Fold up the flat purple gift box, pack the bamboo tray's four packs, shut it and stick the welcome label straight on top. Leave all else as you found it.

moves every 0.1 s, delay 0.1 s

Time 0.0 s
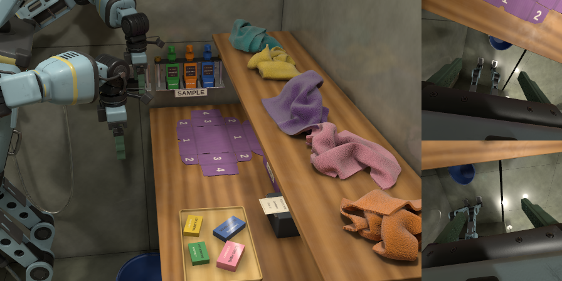C530 R440668528500600499526500403110e385606475 L440674641499600500526500403110e386601692

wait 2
R501502498500501500500
R502504495501502499500
R502506492502503498500
R503509490503505498500
R504513489504506498500
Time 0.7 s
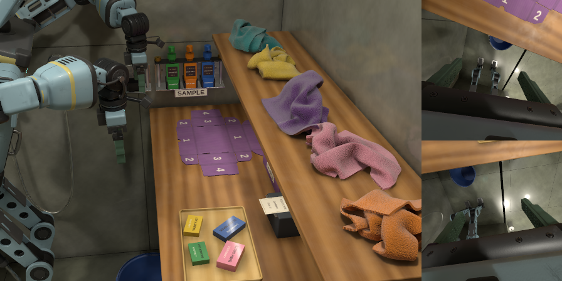C530 R441670525502600501522501403110e383609473 L440674641499600500526500403110e386601692

R505516488504507497500
R505520489505507497500e493529488
R505523491505507497500e493531489
R506526494506507497500e494536490
R506529499507507497500e496542492
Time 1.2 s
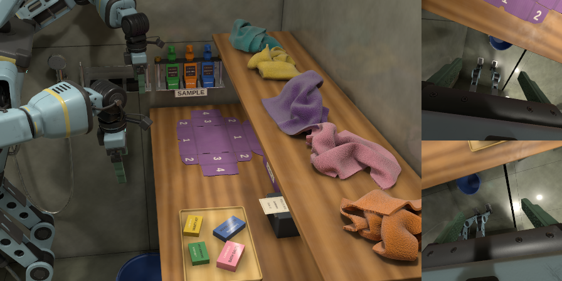C530 R444681520508599510510509401110e380624466 L440674641499600500526500403110e386601692

R507532505508507497500e499545495
R508534513508505497500e501549500
R508534521508504497500
R509531529508503497500
R509529536508502497500
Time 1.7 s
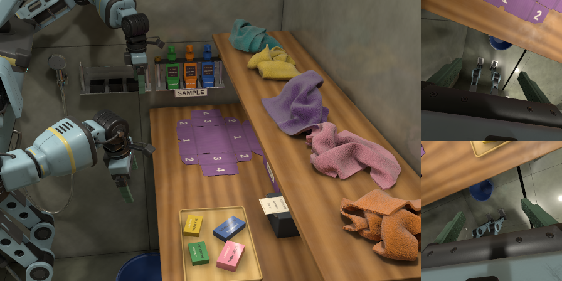C530 R448698527515596524501524403110e379649465 L440674641499600500526500403110e386601692

R509527545509500496500e514546518
R508522551509498496500e516540521
R507516555508497496500e518538525
R505511559508497495500e519535529
R504507560508496495500e520531530
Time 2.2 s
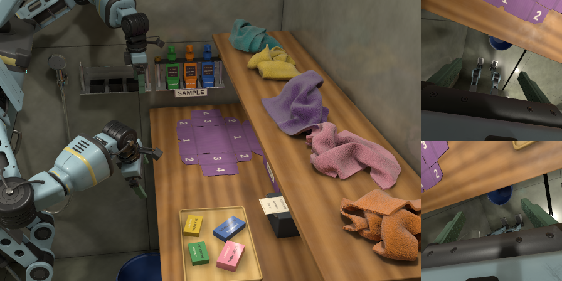C530 R452710554520590539505539408110e388673475 L440674641499600500526500403110e386601692

R502502559507495495500e520526531
R500498557506495495500e519521531
R498494553506495494500e517516529
R496494547505496495500e515513527
R496492542505496496500e514511525
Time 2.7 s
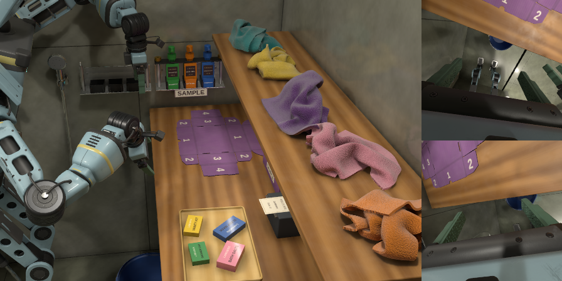C530 R452710584525582552518549414110e398687492 L440674641499600500526500403110e386601692

R496491535504496496500e512507521
R496494527503497497500e509505516
R497495519502498497500
R498497511
hold
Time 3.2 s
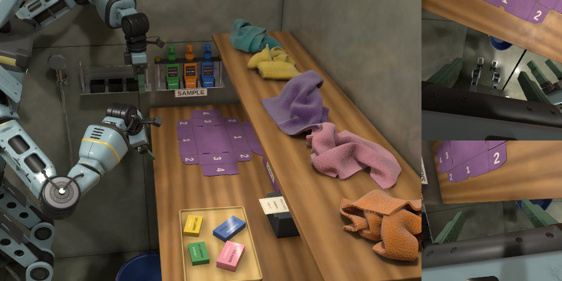C530 R450706600527577558526552418110e404691503 L440674641499600500526500403110e386601692

hold
hold
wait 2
B500498501
B501495503
B502491505
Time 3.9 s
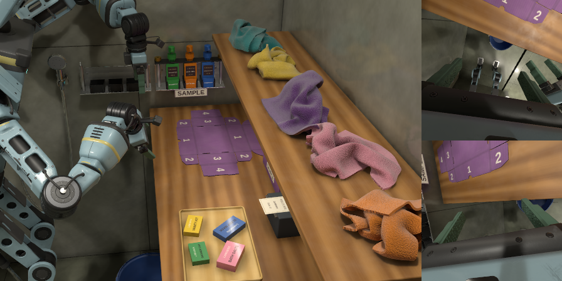C530 R450706600527577558526552419110e405691503 L440674641499600500526500403110e386601692

B502487507
B502483509
B503480511
B504477512
B504474514
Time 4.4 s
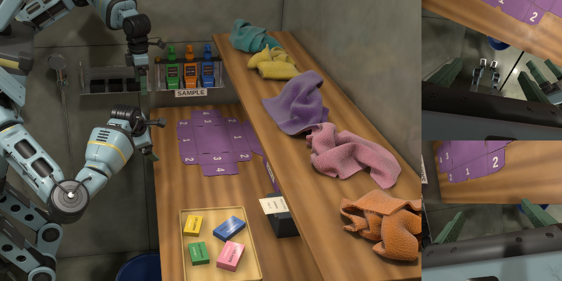C530 R454706596525577558529552419110e411691499 L442674637499600500529500404110e386601687

B505471516
B506469517
B506467518
B506465519
B506464520
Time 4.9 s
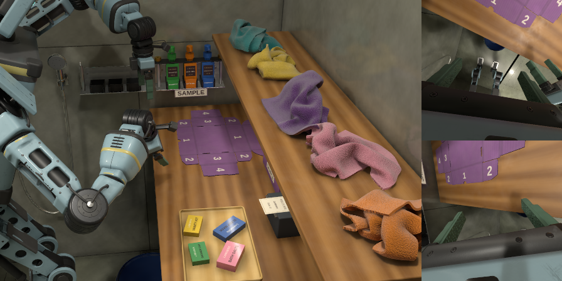C530 R461706589521577560534552421110e424691490 L447674629499600500535500406110e388601676

B506463521
B506462521
B507462521
B507462521
B506462521
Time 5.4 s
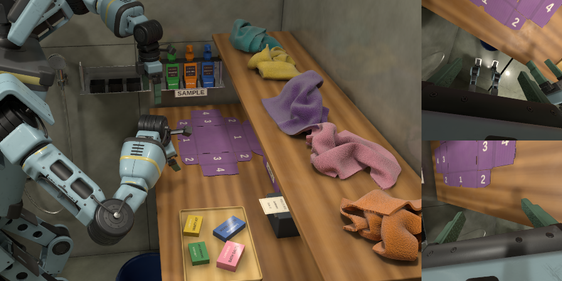C530 R471706582516577561540552424110e441691479 L453674620499600500542500409110e390601662

B506463520
B506465519
B506468518
B505469517
B505471516
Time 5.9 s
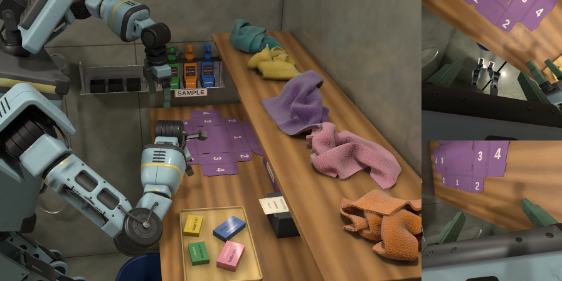C530 R480706575511577562545552427110e458691471 L460674612499600500549500413110e394601649

B504474515
B504477513
B503480511
B503484509
B502488507
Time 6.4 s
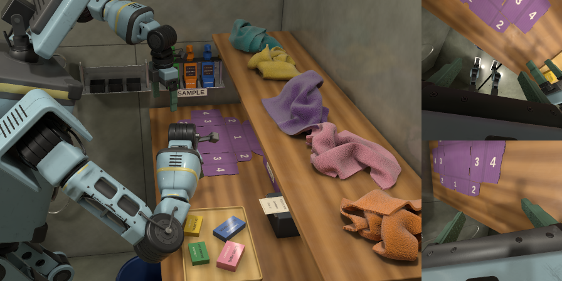C530 R487706571508577563549552430110e471691465 L465674607499600500553500415110e397601640

B501491505
B501495502
B501497501
B502494504
B505486509
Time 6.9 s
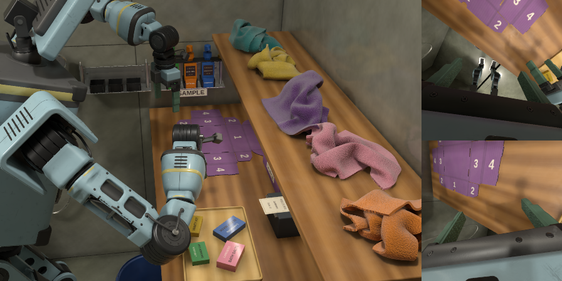C530 R489706570507577563550552431110e475691464 L466674606499600499554500416110e399601638

B507478513
B509472515
B510470516
B509473516
B507479513
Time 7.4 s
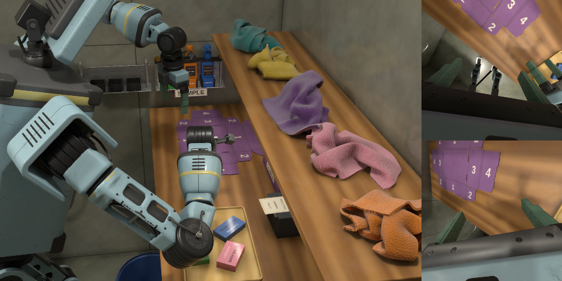C530 R498706568504577563553552433110e488691461 L473674602499600500559500419110e403601631

B505486508
hold
hold
hold
hold
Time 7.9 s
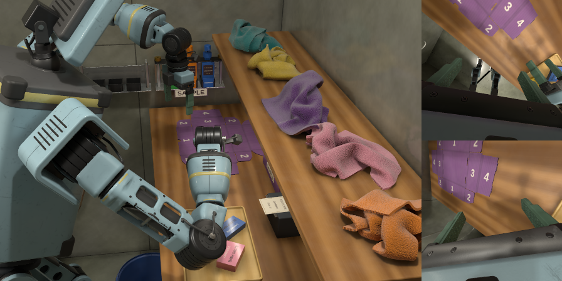C530 R501706567503577563555552434110e495691460 L475674601499600499560500420110e406601628

hold
hold
hold
hold
L493510515505508495460
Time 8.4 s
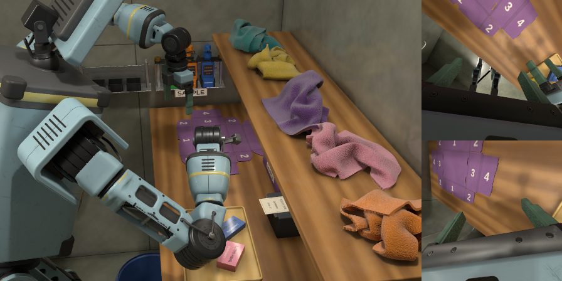C530 R500706567503577563555552434110e495691460 L475674601499600499560500420110e406601628

L486520530509517489460
L482523537510520487460
L482522537511520487460
L484521535511519487460e467510526
R500501503499501500460 L484522534511520487473e464519529
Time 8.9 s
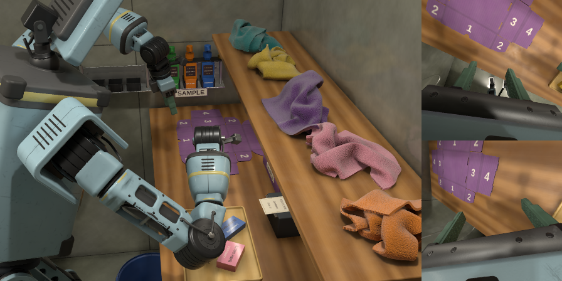C530 R500706567503577563555552434110e495691460 L468685617522597513533505406050e393602639

R498503520494506498460 L483522534511520488500e460528531
R496503539489511497460 L483522534511519488500e456536531
R495503548486513496460 L484521535511519487500e451541529
R495503548485514495460 L484521534511520487500e448545522
R494503546485514495473 L483521532511520487500e444541516
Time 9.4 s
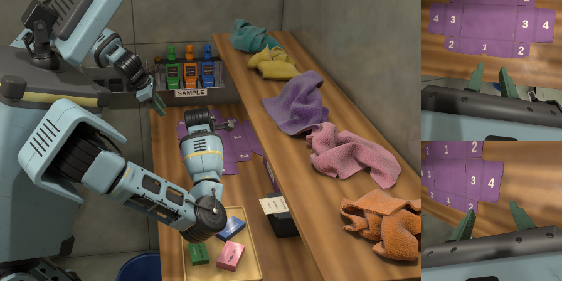C530 R499707584516586548545537419060e496691482 L459697635550585517500520402030e370618655

R494501545486514495500 L483519532511519487500e446537508
R494502546486514496500 L482520533511519487500e449534502
R493504545487513496500 L483521530511518488500e456524499
R494502539488511496500 L489513518507512492500e474512498
R495501533490510497500 L497503506e491504499
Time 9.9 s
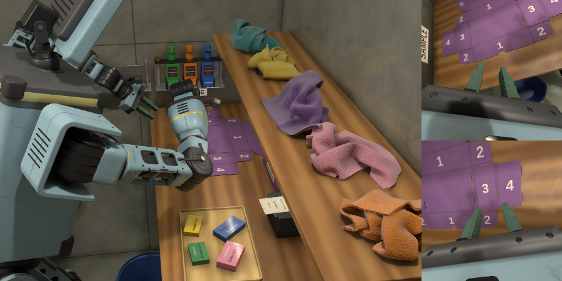C530 R496709608532593518524511403040e488680521 L449708651573568511474542413030e343637659

R496501528492509497500
R497503516495505498500
hold
hold
hold
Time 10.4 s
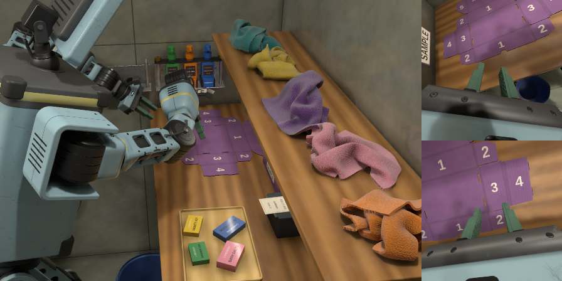C530 R495709618538593505513500401040e476670539 L449708652574567510473543414030e341638659

hold
hold
Le496506500
L500500499e494514499
Le492515499
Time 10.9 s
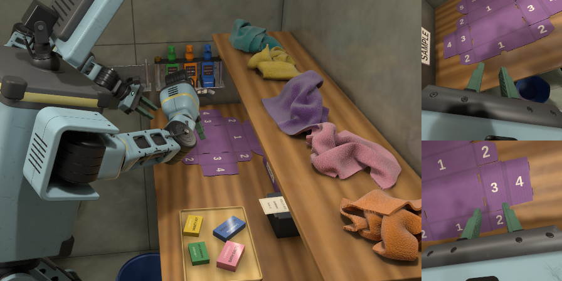C530 R495709618537593505514500401040e477670539 L450708652574567510473542413030e340639659

Le493516498
R500501500 Le494517498
Le494515498
Le495515498
Le495514498
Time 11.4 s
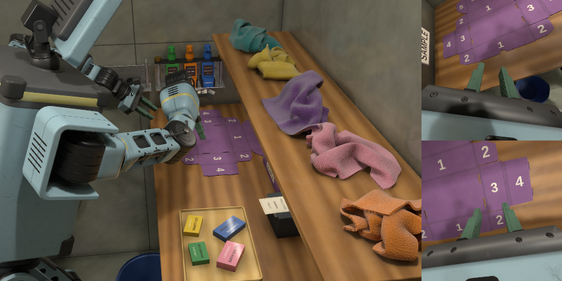C530 R495709618537593505514500401040e476670539 L449708652573567510473543414030e337647658

Le496515497
Le496515497
Le496514497
Le497514497
Le497515496
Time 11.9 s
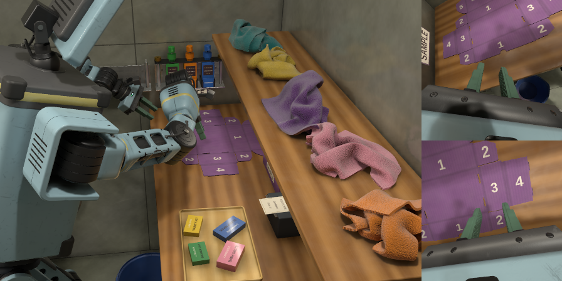C530 R495709618537593505514500401040e477670539 L449708652573567510473543414030e335655657

Le497517495
Le497517495
L500501500e498517495
Le498518494
Le498518493
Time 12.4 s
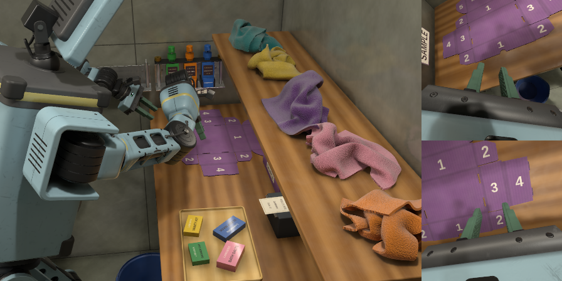C530 R495709618537593505514500401040e477670539 L449708652573567510473543414030e333664654

Le499519493
L500501500499499500500e499521492
Le500523490
Le501524489
Le502526488
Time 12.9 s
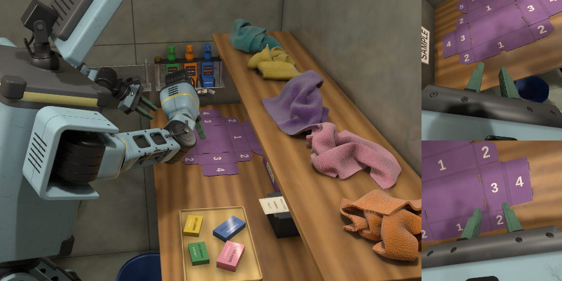C530 R496708618537593505514500401040e477670539 L450707652574567510474542413030e333675650

Le503528486
Le505528484
Le507529482
L499501500e509530480
Le511530478
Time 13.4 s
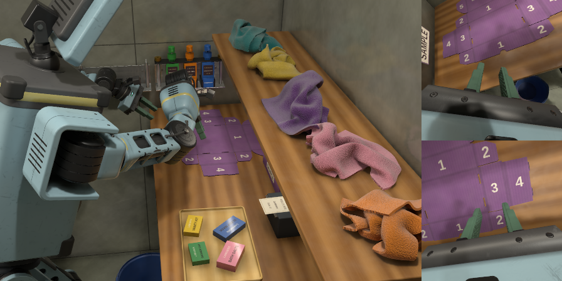C530 R496709618537593505514500401040e477670539 L450707652574567510473542413030e335690642

Le514529477
Le511520483
hold
hold
hold
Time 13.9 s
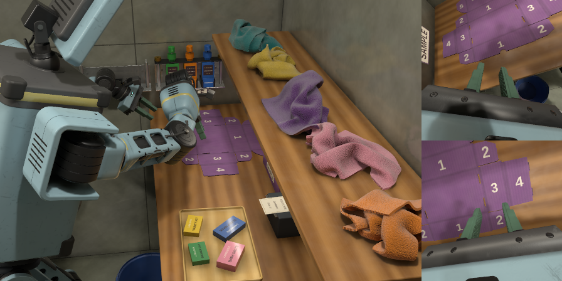C530 R496709618537593505514500401040e477670539 L449707652574567510474543414030e340701633

R500497500 L500497500e497492505
R500489501e497489500 L501489500e491474514
R500483501501500499500e494482499 L501483501501500499500e488461518
R500487500e493482498 L500487501e488461515
R500499499499500501500e495491499 L499499499499500501500e491473511
